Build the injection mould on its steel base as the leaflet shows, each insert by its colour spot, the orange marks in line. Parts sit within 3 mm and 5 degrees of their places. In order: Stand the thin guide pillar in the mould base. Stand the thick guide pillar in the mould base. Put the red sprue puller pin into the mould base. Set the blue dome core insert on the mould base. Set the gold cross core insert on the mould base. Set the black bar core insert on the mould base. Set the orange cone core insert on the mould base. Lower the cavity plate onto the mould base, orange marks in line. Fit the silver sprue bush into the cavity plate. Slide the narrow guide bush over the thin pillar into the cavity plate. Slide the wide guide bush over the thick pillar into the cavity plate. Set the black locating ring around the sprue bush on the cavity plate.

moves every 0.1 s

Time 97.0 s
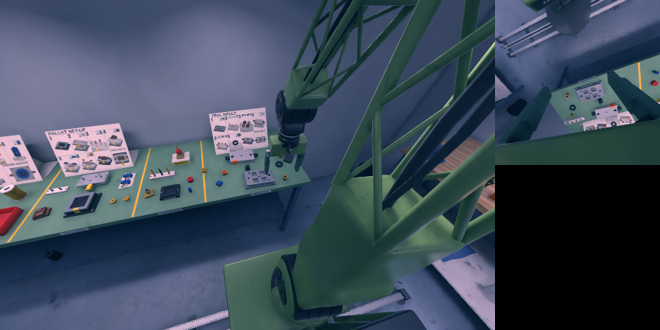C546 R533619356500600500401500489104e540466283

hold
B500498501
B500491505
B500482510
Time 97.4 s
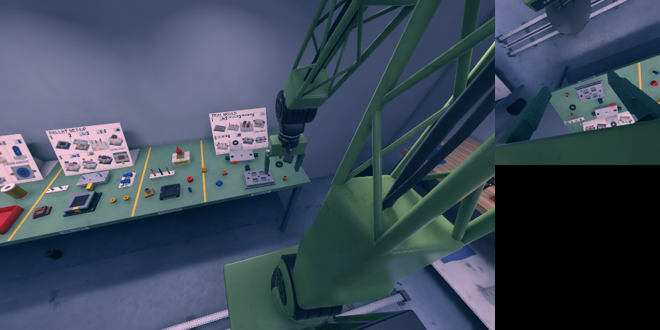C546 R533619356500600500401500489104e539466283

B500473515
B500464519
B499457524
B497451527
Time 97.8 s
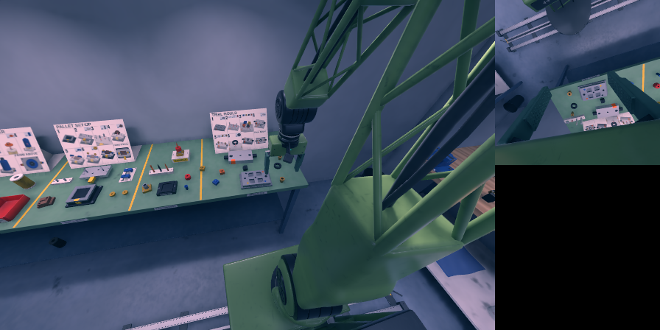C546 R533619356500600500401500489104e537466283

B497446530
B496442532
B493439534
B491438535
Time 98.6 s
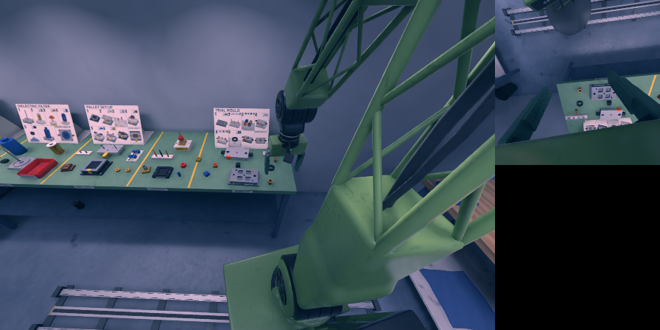C546 R533619356500600500401500489104e537467284

B486450530
B486456527
B488462523
B490469519
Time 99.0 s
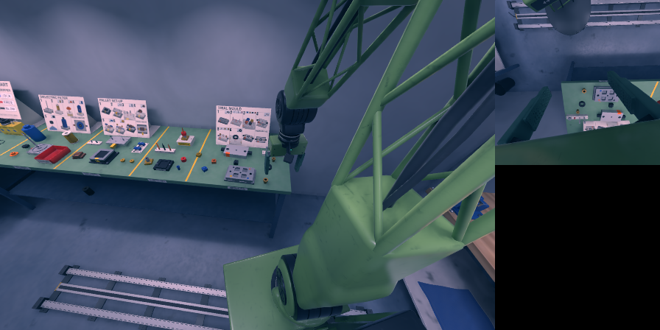C546 R533619356500600500401500489104e538466284

B491477515
B494485510
B497493505
hold
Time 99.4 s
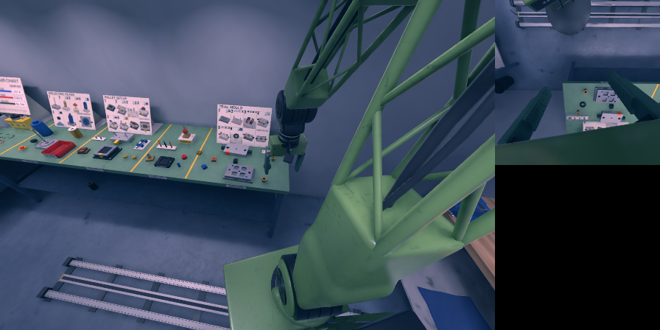C546 R533619356500600500401500489104e540466283

hold
hold
hold
hold
hold
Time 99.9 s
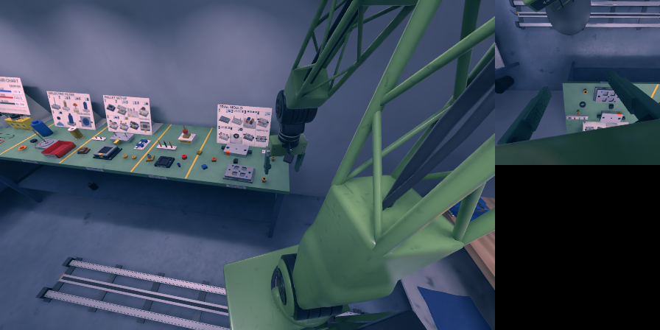C546 R533619356500600500401500489104e540466284

R500501502500500500460
R501505509500501500460
R502509519500501500460
R504516533500502500460
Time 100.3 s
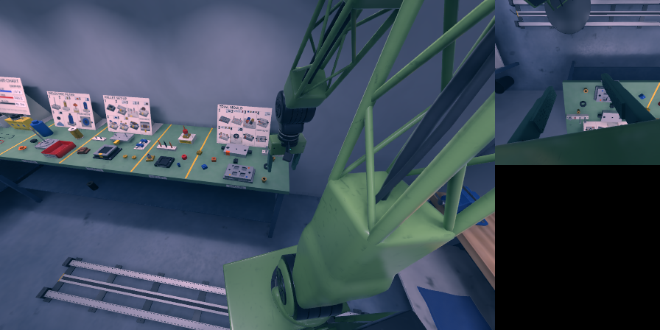C546 R533621361500600500400500490076e539467290

R505522543500503500460
R506526552500503500468
R506528554500503500500
R506528555501503500500
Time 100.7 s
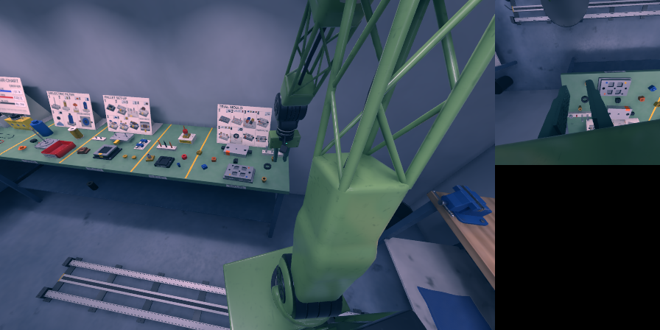C546 R536632382500600499400500495029e539472319

R506528556501503500500
R506528556501503500500
R506528556501503500500
R507528555501503500500
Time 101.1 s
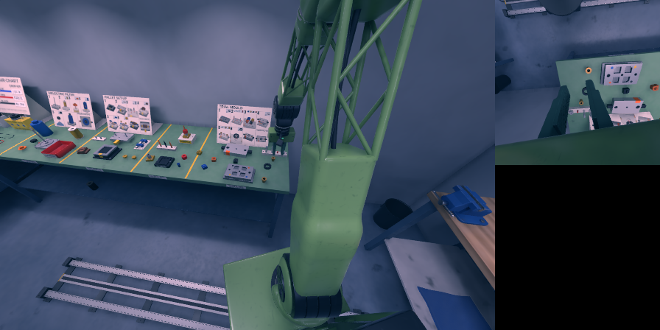C546 R539644406500600499400500499029e540482346

R507528555501503499500
R506527556501503499500
R505527556501503500500
R506528555501503500500
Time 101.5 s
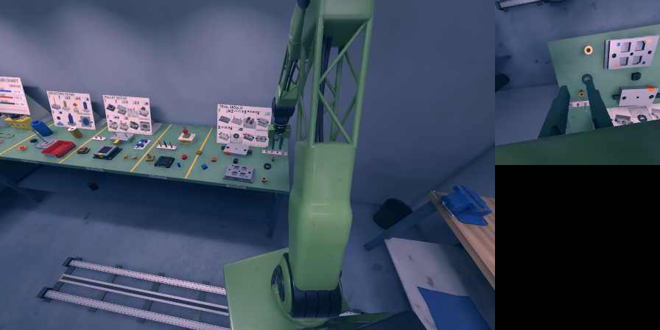C546 R542657430500600499400500504029e541495369

R507528556501503500500
R506528556501503500500
R506528556501503500500
R506528556501503500500
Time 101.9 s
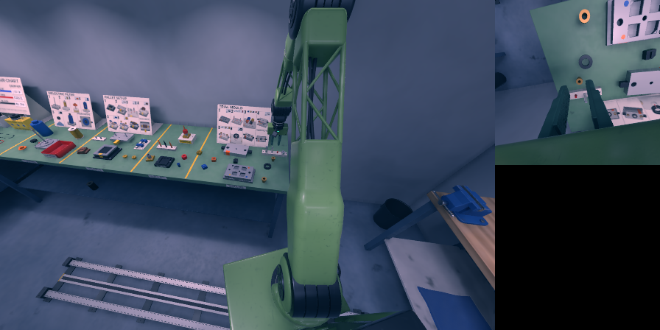C546 R545669455500600499400500509029e543511389

R506528556501504500500
R506530553501503500500
R505533550501503500500
R504534542
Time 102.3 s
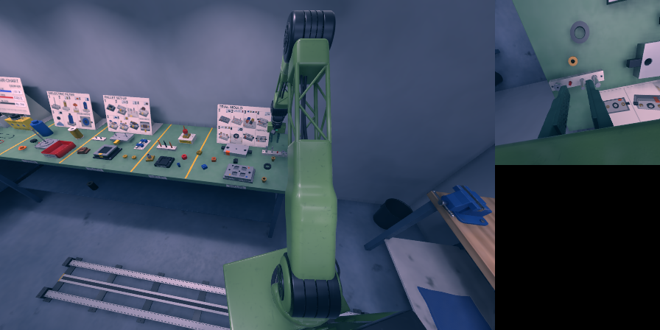C546 R547683478500600499401500514029e545529406

R503533532501502500500
R502532520
R501531512
R500521505
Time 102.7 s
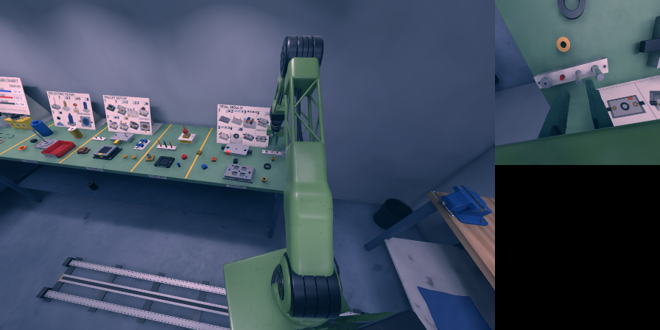C546 R549697488500600499401500516029e546543417

R500509502
hold
R500501500
hold
